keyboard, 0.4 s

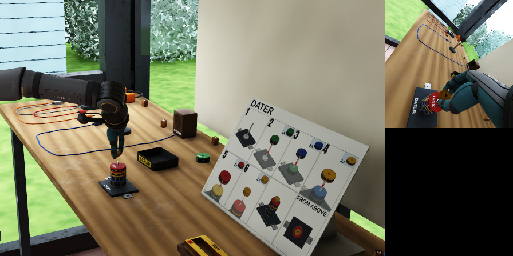R -188 552 1369, 0 100 0, 8 0 100, 19, tips 13 24 104, 20 56 105, 5 54 105. Base. Camera 1459, 1 33 94, 100 -4 0

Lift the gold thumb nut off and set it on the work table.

> a33 r8 s18 e16 x15 thumb -1 0 0 middle 0 2 -1
